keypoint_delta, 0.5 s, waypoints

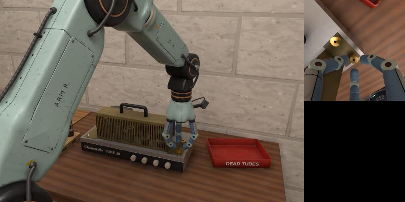R 88 429 729, 0 100 0, -3 0 -100, 26, tips 0 -21 146, 18 10 147, -18 11 146. Base. Camera 1408, 0 37 93, 100 0 0

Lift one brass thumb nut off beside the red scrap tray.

R499521500501499505500499496t500500500i501500500m499500500 B500500500
